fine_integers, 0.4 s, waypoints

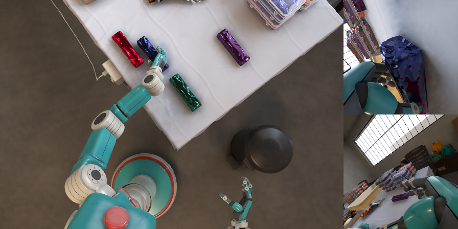R 355 -97 246, 4 100 0, 100 -4 2, 63, tips 10 -8 81, 14 69 82, 3 70 83, -8 70 80, -19 69 68. L 437 401 16, -3 79 -61, -100 0 5, 41, tips 10 -8 83, 14 -59 83, 3 -59 83, -8 -57 80, -18 -59 72. Camera 295 92 1003, 6 9 -99, 80 -60 -1
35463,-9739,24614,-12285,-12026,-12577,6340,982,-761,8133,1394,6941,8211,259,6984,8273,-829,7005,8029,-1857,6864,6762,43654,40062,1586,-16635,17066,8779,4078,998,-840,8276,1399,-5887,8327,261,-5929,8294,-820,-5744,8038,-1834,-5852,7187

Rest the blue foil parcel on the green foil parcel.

35458,-9731,24619,-12282,-12028,-12583,6340,982,-761,8133,1394,6941,8211,259,6984,8273,-830,7005,8029,-1857,6864,6762,43657,40071,1591,-16637,17066,8783,2210,1097,-2181,7958,1308,-4697,8221,262,-5196,8197,-819,-5124,8038,-1831,-5329,7208
